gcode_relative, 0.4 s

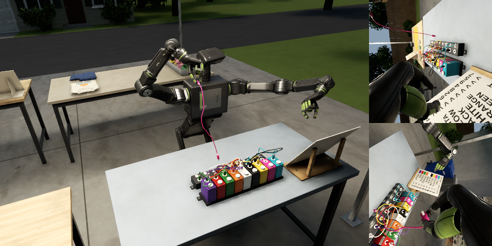R 377 -199 495, 55 -1 -83, 0 100 -1, 1, tips 16 35 124, 16 56 126, 7 45 63, -10 43 56, -22 42 51. L 602 377 274, 66 -29 -70, 40 92 0, 13, tips 15 -27 124, 16 -66 125, 7 -44 74, -10 -40 66, -21 -39 59. Base. Camera 1524 -659 935, -83 27 -49, 33 94 -4

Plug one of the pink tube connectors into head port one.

T1 G91 G1 X-13.3 Y92.3 Z-1.3 A-0.2 B-0.1 C11.9 S0.0
T1 M100 (thumb) -0.1 -2.6 1.9
T1 M100 (index) -0.4 3.8 2.1
T2 G91 G1 X0.0 Y0.5 Z-0.1 A0.0 B0.0 C0.0 S13.1
